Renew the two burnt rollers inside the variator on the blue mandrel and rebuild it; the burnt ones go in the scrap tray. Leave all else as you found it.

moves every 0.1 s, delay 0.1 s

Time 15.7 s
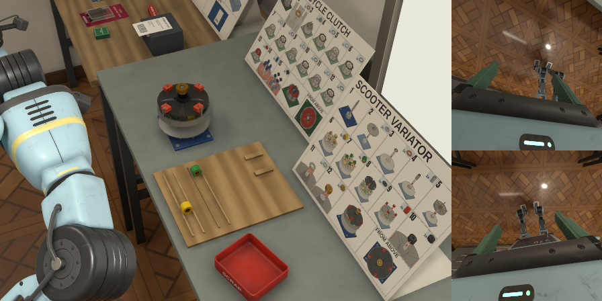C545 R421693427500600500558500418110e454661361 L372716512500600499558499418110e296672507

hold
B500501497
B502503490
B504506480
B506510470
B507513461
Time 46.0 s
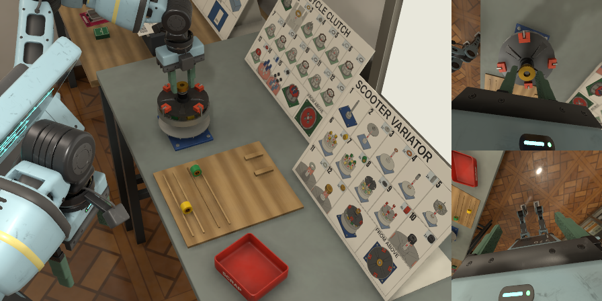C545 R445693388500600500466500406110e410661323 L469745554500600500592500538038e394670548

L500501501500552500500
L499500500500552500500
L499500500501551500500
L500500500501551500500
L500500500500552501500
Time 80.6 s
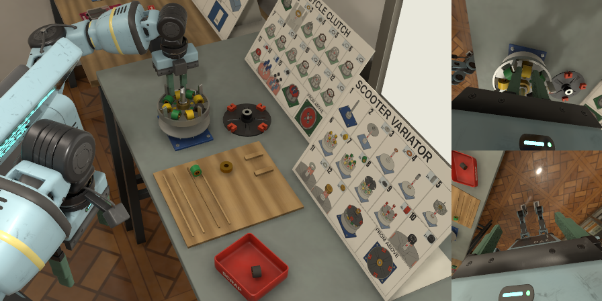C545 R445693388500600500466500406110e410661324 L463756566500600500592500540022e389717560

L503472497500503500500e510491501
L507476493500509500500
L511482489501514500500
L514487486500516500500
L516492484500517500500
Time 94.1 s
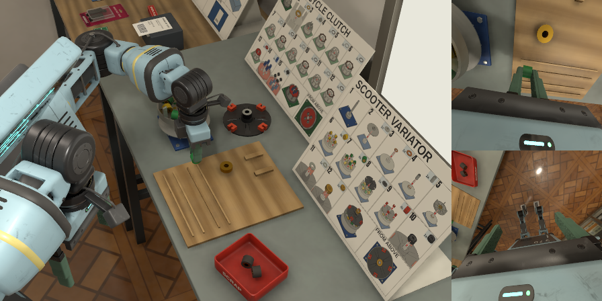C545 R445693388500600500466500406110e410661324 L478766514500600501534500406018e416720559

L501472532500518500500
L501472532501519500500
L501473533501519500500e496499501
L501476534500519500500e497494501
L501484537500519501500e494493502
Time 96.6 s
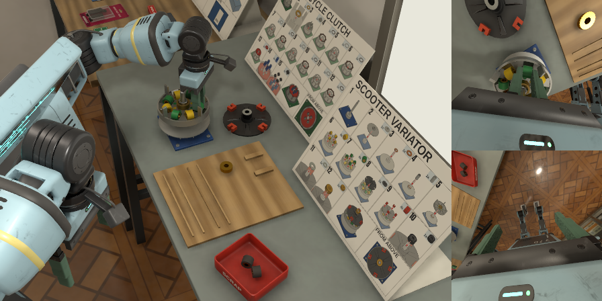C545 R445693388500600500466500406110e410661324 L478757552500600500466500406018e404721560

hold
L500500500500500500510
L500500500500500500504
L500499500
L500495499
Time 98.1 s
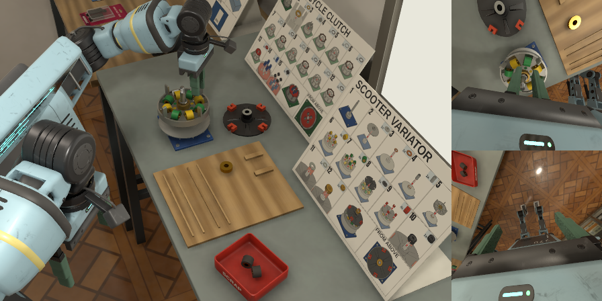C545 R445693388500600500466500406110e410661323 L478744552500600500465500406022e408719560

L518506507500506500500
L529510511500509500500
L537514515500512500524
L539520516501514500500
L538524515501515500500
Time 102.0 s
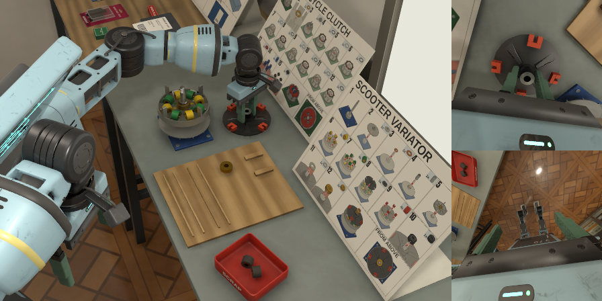C545 R445693388500600500466500406110e410661324 L510778565500600500430500428034e435714552

L496468499
L493458498
L490453498
L487453497
L485453497501501500500
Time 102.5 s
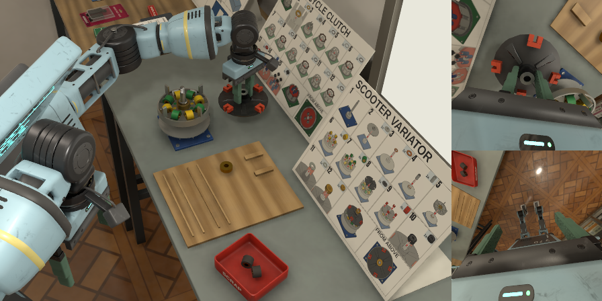C545 R445693388500600500466500406110e410661324 L506758565501600500430500428034e432713554

L482455496
L473463494
L465473492
Re500500500 L467484493e477505508
Re500500500 L474491494e478498507
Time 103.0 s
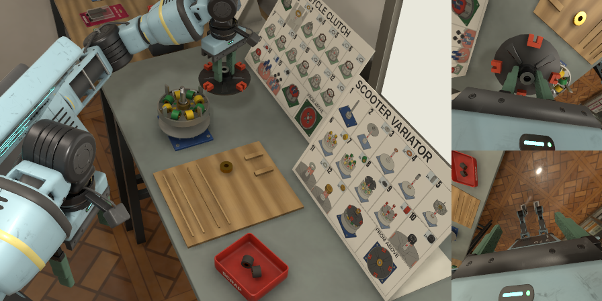C545 R445693388500600500466500406110e410661324 L493739561501600501430501429034e424715556

L478495495499501501500e480496505
Re499498499 L478494495e479496505
L469496493e470499506
L459499491e461503506
L462501492e465502504
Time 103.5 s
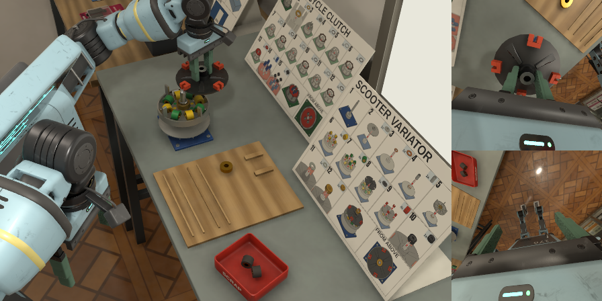C545 R445693388500600500466500406110e410660323 L478736558501600500429501429034e411714560

L471503494
L483502496
hold
hold
hold
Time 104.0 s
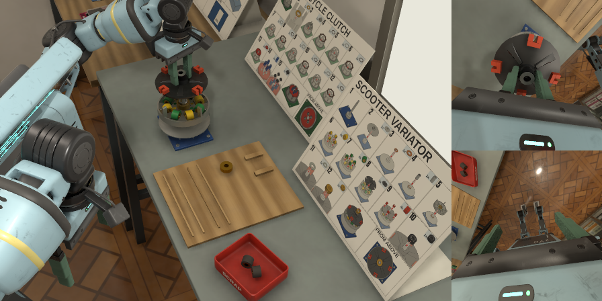C545 R445692388500600500466500406110e410661324 L467737555500600500429501429034e398715561

L500505501
L500511502500501501500
L500512501
L500509500
L499508500
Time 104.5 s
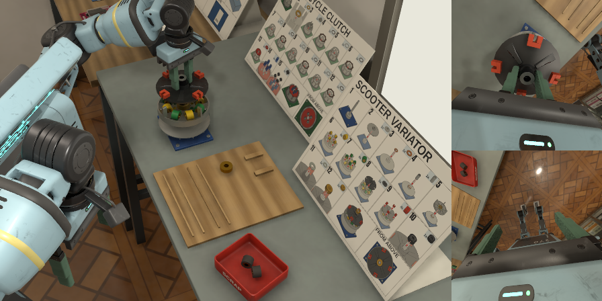C545 R445693388500600500466500406110e410661324 L467742556499600500429499430034e397716561

L500508500
L500508500
L500507500
L500507500
L500507500
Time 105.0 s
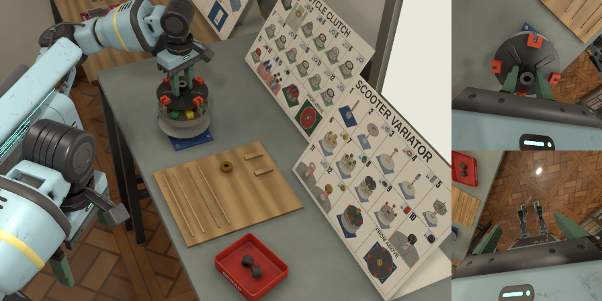C545 R445693388500600500466500406110e410661324 L467747556499600500429500430034e395717561

L500507500
L500506499
L499503500500497499500
L499501500500496499500
L500500500500502500500
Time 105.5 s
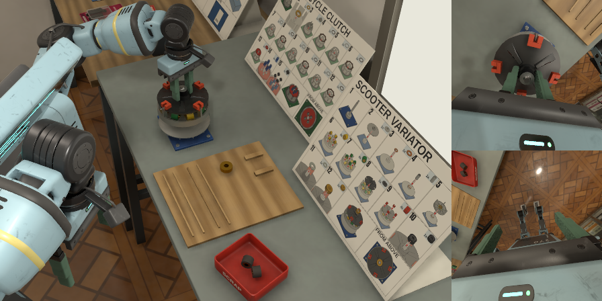C545 R445693388500600500466500406110e410661324 L467751556500600500431500428034e394717561

L500500500500507501500
L500500500500503500500
L500500500500497500500
L500500500500498500500
L500501500500502500500
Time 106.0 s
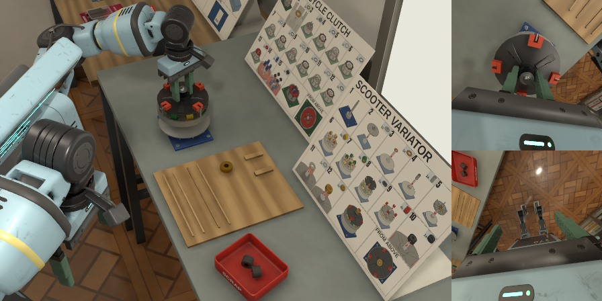C545 R445693388500600500466500406110e410661324 L467751556500600500429500430034e394718561

L500502500
L500503500500500500500
L500502500500499500500
hold
hold
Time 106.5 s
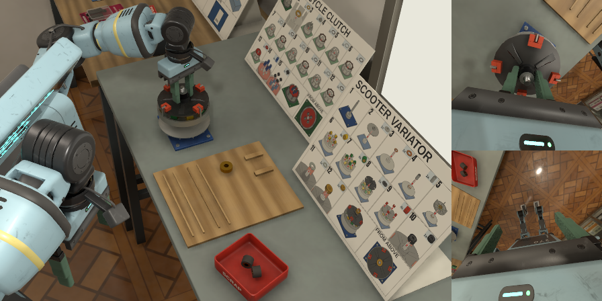C545 R445693388500600500466500406110e410661324 L467753556500600500428500431034e394718561

L499501499500500500512
hold
hold
hold
L500497500
L500491500
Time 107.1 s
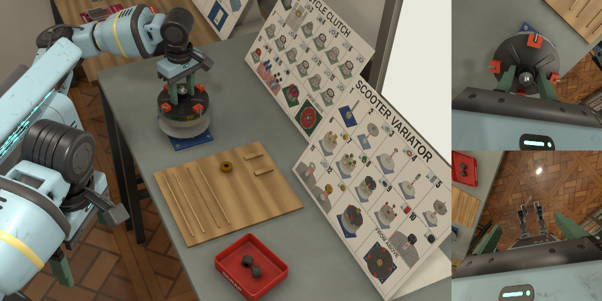C545 R445693388500600500466500406110e410661324 L467753556500600500428500431046e393718561

L501482500
L501472500e509494500
L504473494500497500500e513492500
L509483485500491500500
L514495479500486500500
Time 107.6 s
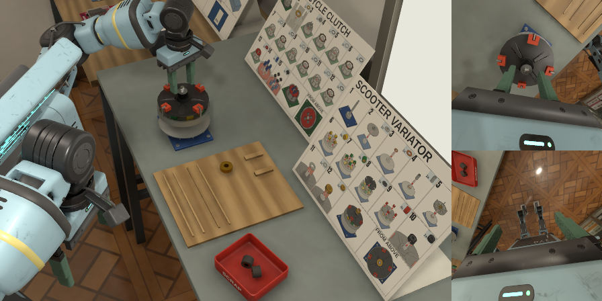C545 R445693388500600500466500406110e410661324 L468743555500600500429500429046e397716561

L517506475500484500500
L517512474500483501503
L516513475500482500500
L517513475500482500500
L517513475500482500500
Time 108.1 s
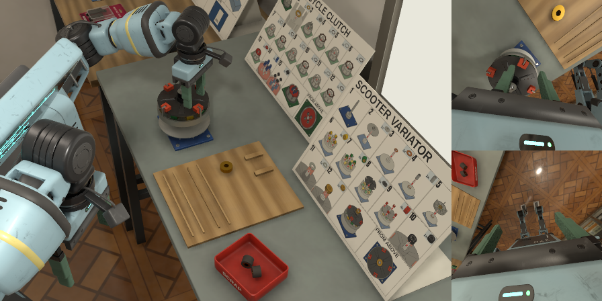C545 R445693388500600500466500406110e410661324 L477745542500600500453500411049e407715560

L516514476499483500500
Re500499500 L516515476499483500500e519503496
L516515476500482500500e520503496
L516515477500482499500
L515517477500482500500
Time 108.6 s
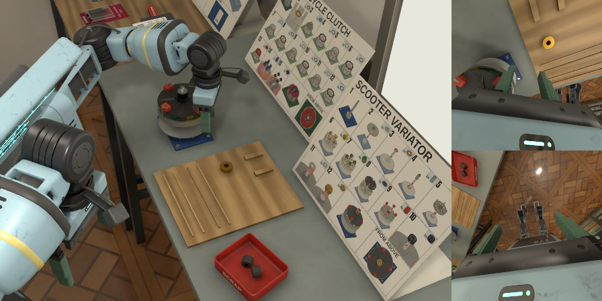C545 R445693388500600500466500406110e410661324 L486753529500600500485500401049e418715558

L515516476500483500500
L515515478500484500500
L513513482500486499500
L508508488500491499500
L503503495500496500500
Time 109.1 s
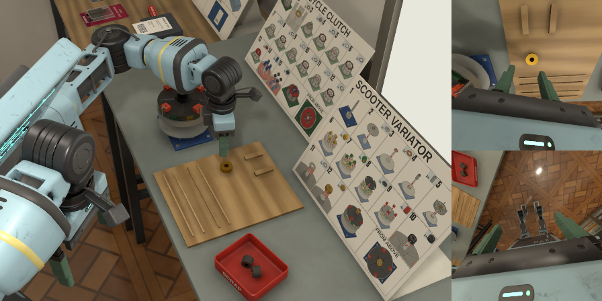C545 R445693388500600500466500406110e410661324 L495761517500600500516501401049e429714555

hold
L500500500
hold
L501506500
L502517500
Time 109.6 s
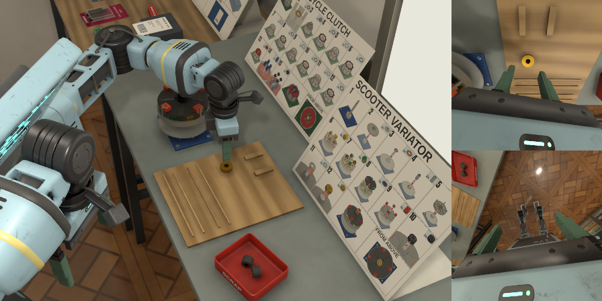C545 R445693388500600500466500406110e410661324 L495762516500600501520501402049e430714554

L503526500499500500500
L503530499499500499500
L502527500
L501520500
L500512500
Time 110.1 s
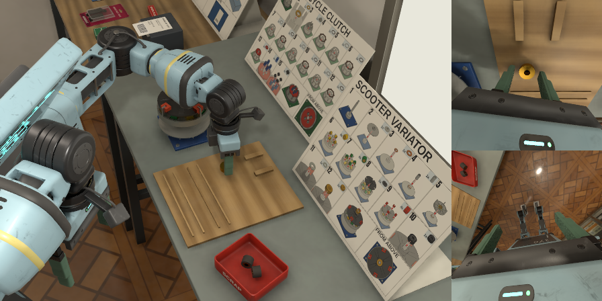C545 R445693388500600500466500406110e410661324 L497776516500600500520500402049e430715554

hold
hold
L500500500
hold
L500500500500500500472
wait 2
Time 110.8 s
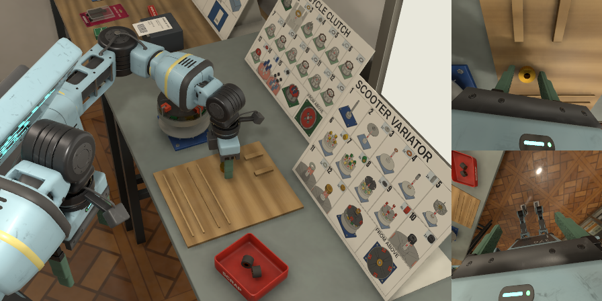C545 R445693388500600500466500406110e410661324 L497778516501600500520500402043e431715554

hold
hold
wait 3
L500492501
L499483502500499500500
L495476506500493500500
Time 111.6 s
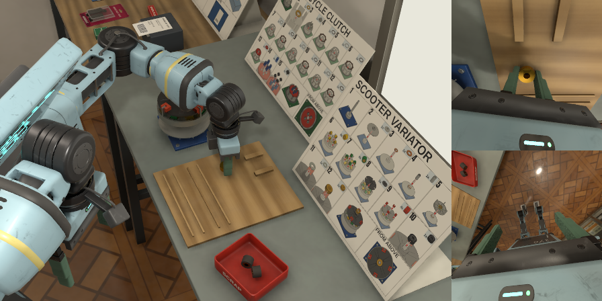C545 R445693388500600500466500406110e410661324 L497777516500600500520500402030e430715554

L491472512500487500500
L488473517500483500500
Re500500500 L486475520500482500500e483507506
L485477521500482501500
L485477521500481501500
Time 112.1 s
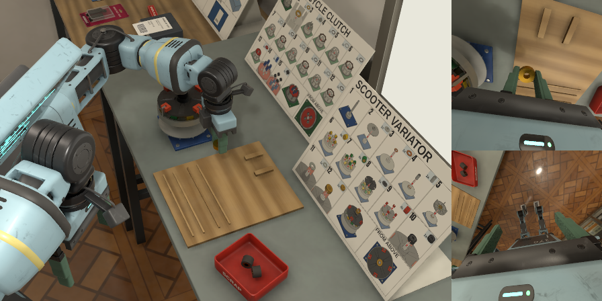C545 R445693388500600500466500406110e410661324 L491763523501600500542499409030e423716557

L485478522500481501500
L485478522500482500500
L485477522500482500500e485502504
L484477522500482500500
L484478522500482501500
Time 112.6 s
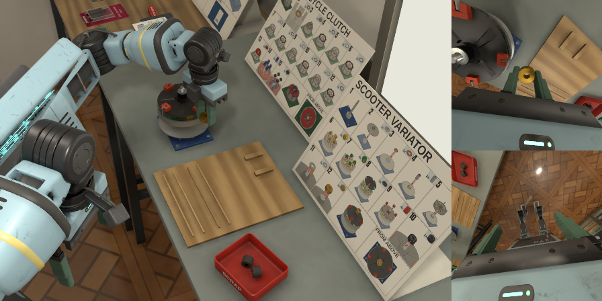C545 R445693388500600500466500406110e410661324 L483751535501600499571499430030e414719559

L485478522500482500500e489501502
L485479523500481500500e486493503
Re500499499 L484479523500482501500e483485503
L484479522500482501500e481481502
L485479521501482500500e481481502
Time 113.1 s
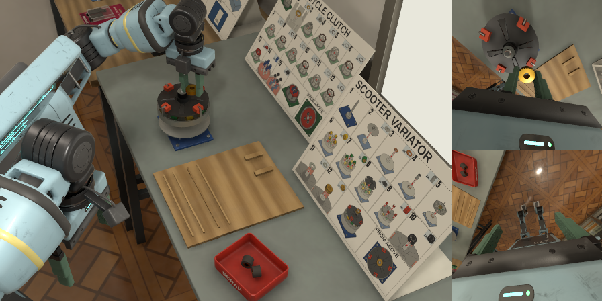C545 R445692388500600500466500406110e410660324 L474739547500600499591500458030e406717560

L487482519500485500500e483484501
L489486515500488500500e487486500
L494493509500493500500e493493500
Le497498500
L500500500
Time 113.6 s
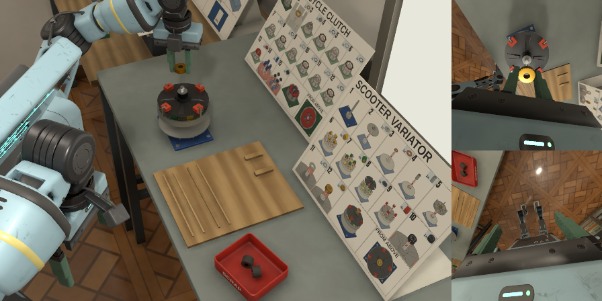C545 R445693388500600500466500406110e410661324 L467730556500600500598500482030e399709561

hold
L500501500
L500512500e500506500
L501523501e496515501
L501526501501500500500e498515500
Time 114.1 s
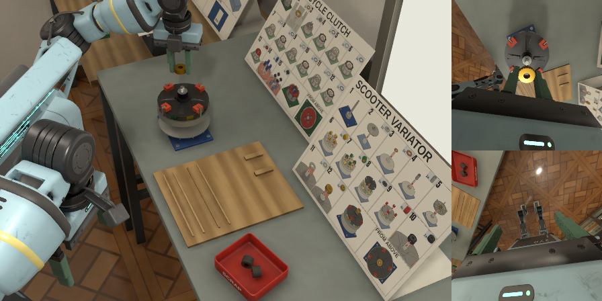C545 R445693388500600500466500406110e410661324 L467732556500600500598500482030e398710561

Re500501500 L501523500
L499514500e498505500
Le500502500
L500501500
L500500500
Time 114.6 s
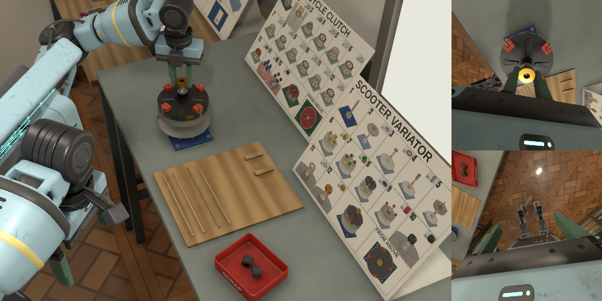C545 R445693388500600500466500406110e410661324 L467742556500600501598500482030e396714561

hold
hold
L500501500
L500502500499500501500
L500504500
L500506500
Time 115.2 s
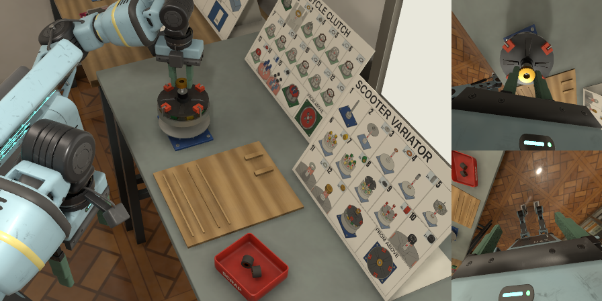C545 R445693388500600500466500406110e410661324 L467742556500600500598500482030e396714561

L500504500
hold
hold
L500502500
L500504500500502500500
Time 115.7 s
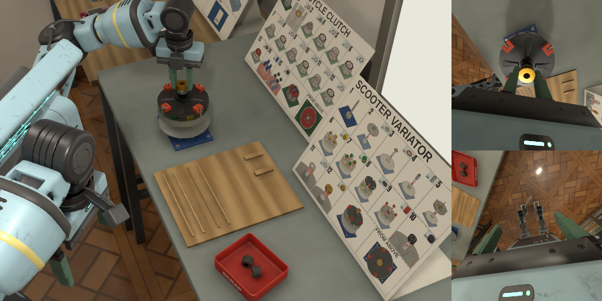C545 R445693388500600500466500406110e410661324 L467744556499600500598501482030e396714561

L500503500500511500500
L500501500500523500500
L500501500500537499500
L500501500500548499500
L500501500500552500500e500500500
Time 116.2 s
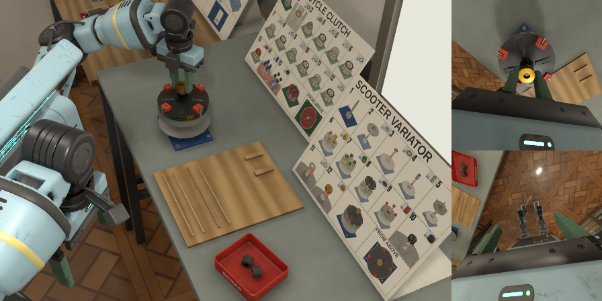C545 R445693388500600500466500406110e410661324 L467745556500600500583500444030e396715561

L500501500500554500500
L500501500500554500500
L500501500500554500500e499500500
L500501500500554500500
L500501500500553500500
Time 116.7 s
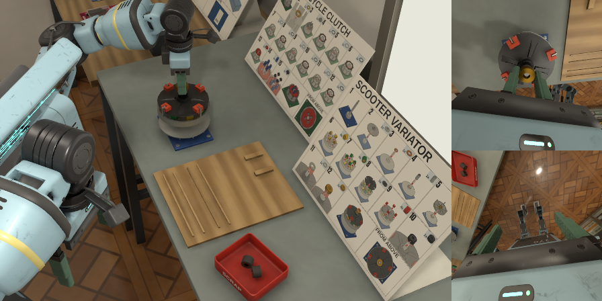C545 R445693388500600500466500406110e410661324 L467745556500600500496500400030e396716561

L500501500500553500500e499501500
L500501500500553500500
L500501500500554500500
L500501500500553500500e499500500
L500501500500554500500
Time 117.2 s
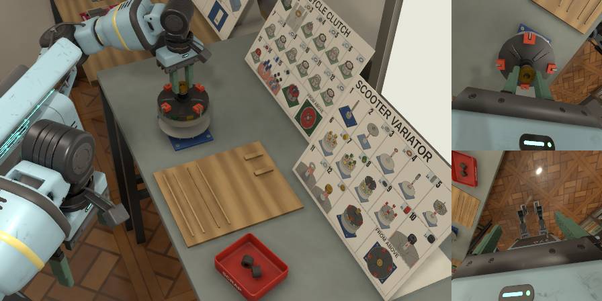C545 R445693388500600500466500406110e410661324 L467745556500600500414500449030e396717561

L500501500500554500500
L500501500500554500500e499501500
L500501500500554500500
L500501500500554500500
L500501500500554500500e498501500
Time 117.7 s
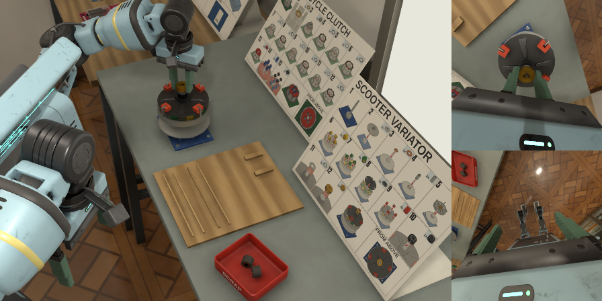C545 R445693388500600500466500406110e410661324 L467745556499600500411499546030e396717561

L500501500500553500500
L500501500500551500500
L501501500500543500500e498500500
L501501500500530500500
L500501500500517500500
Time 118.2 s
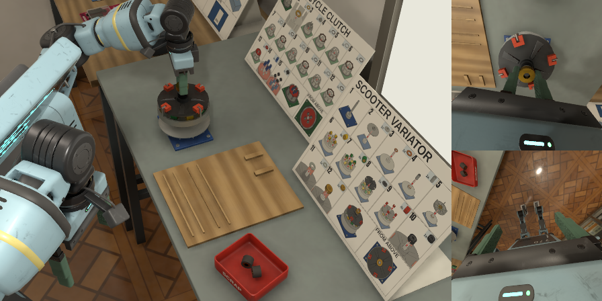C545 R445693388500600500466500406110e410661324 L467745556500600500480500598030e396717561

hold
hold
hold
L501501500500488500510
L501501500500475500508
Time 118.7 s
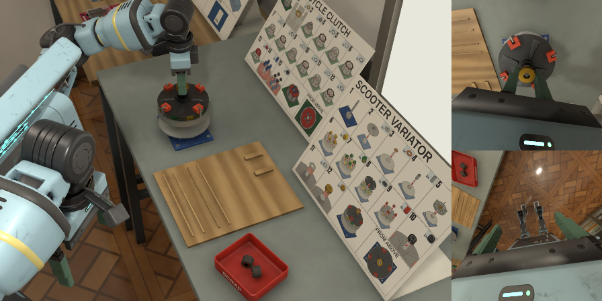C545 R445693388500600500466500406110e410661324 L467745556500600500488500599030e396717561

L500501500500462500500
L500500500500452500500e498498500
L500499500500448500500
L500499500500447500500
L500500500500447500500e498499500
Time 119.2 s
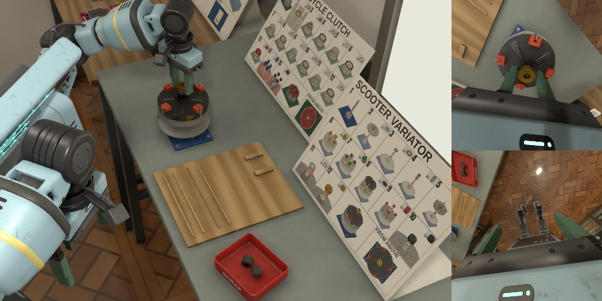C545 R445693388500600500466500406110e410661324 L467745556500600500420500560038e396717561

L500500500500446500500
L500500500500447500500
L500500500500447500500e499498500
L500500500500447500500
L500500500500447500500
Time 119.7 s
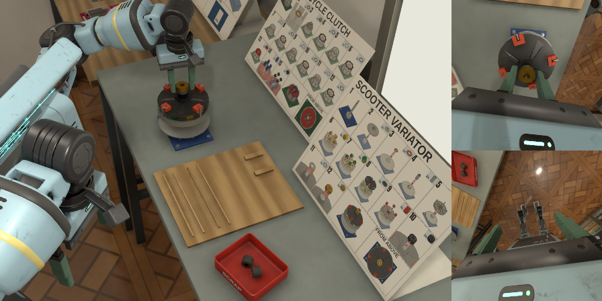C545 R445693388500600500466500406110e410661324 L467745556500600500404500473038e396716561

L500500500500447500500e499499500
L500500500500447500500
L500500500499446500500
L500500500499447500500e499499500
L500501500500447500500
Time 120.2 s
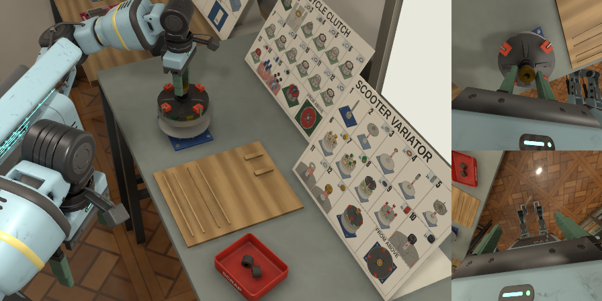C545 R445693388500600500466500406110e410661324 L467745556500600500480500402038e396716561

L500500500500447501500
L500500500500447501500e500497500
L500500500500447500500
L500500500500447500500
L500500500500447500500e499498500
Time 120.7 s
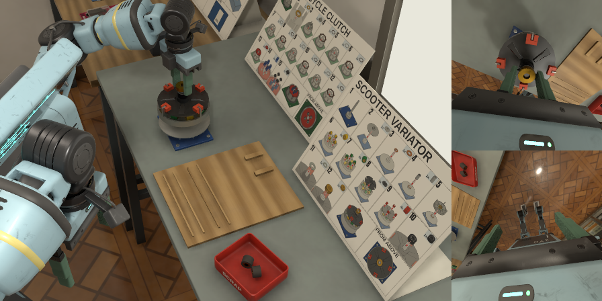C545 R445693388500600500466500406110e410661324 L467745556499600500565500424038e396715561

L500500500500447500500
L500500500500446500500
L500500500500446500500e499498500
L500500500500447500500
L500500500500447500500
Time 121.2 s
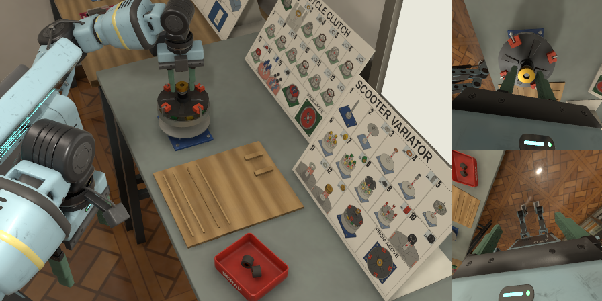C545 R445693388500600500466500406110e410661324 L467745556500600500599500514038e395715561

L500500500500448500500
L500500500500458500500e498497500
L500500500500472500483
L500500500500495500500
L500500500500518500500
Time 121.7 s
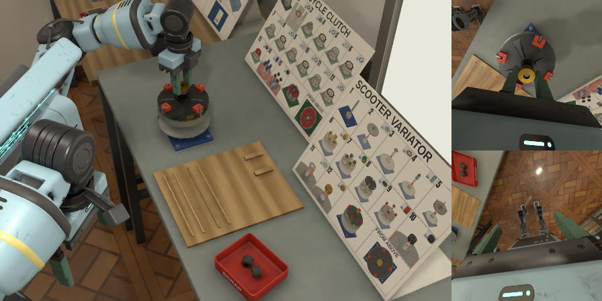C545 R445693388500600500466500406110e410661324 L467745556500600500557500582033e395714561

L500500500500536500500
L500500500500548500500
L500500500500553500500e499499500
L500500500500553500500
L500500500500554500500
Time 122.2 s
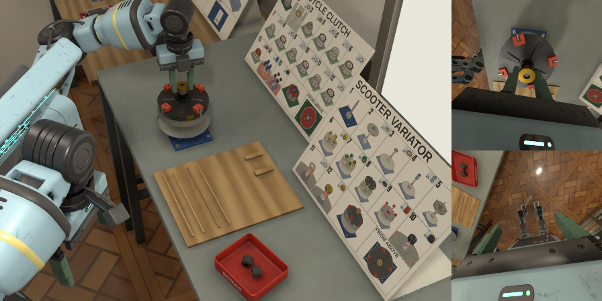C545 R445693388500600500466500406110e410661324 L467745556500600500598500519031e395715561

L500500500500553500500
L500500500500553500500e500500500
L500500500500553500500
L500500500500554500500
L500500500500554500500e499500500
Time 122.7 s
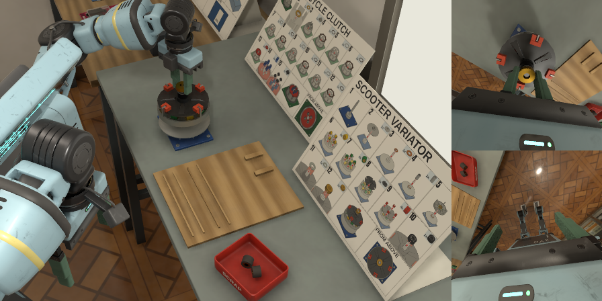C545 R445693388500600500466500406110e410661324 L467746556499600500569500428031e396715561

L500500500500554500500
L500500500500553500500
L500500500500553500500
L500500500500554500500e499499500
L500500500500554500500
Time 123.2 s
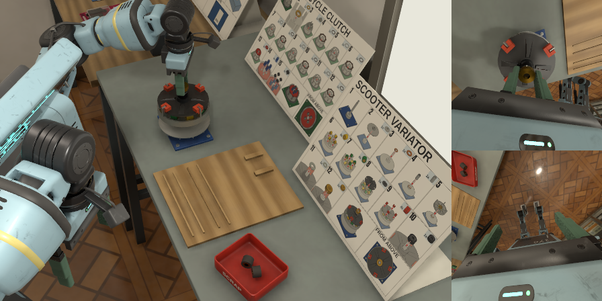C545 R445693388500600500466500406110e410661324 L467746556500600500476500403031e396716561

L500500500500554500500
L500500500500553500500
L500500500500553500500e499500500
L500500500500554500500
L500500500500554500500
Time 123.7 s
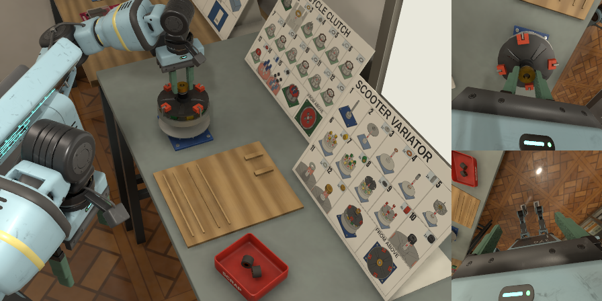C545 R445693388500600500466500406110e410661324 L467746556500600500405500468031e396717561

L500500500500554500500e499500500
L500500500500554500500
L500500500500553500500
L500500500500553500500e499501500
L500500500500554500500
